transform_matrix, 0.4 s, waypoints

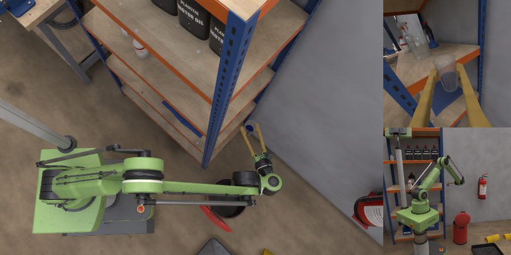R 827 221 982, -21 96 -19, 98 22 -1, 46. Camera 575 -111 2213, 0 27 -96, 100 -3 -1
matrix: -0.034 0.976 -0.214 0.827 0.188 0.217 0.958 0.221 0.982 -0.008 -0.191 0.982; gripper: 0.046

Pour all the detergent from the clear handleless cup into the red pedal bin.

matrix: -0.004 0.995 -0.102 0.809 0.236 0.101 0.966 0.142 0.972 -0.020 -0.235 0.920; gripper: 0.042
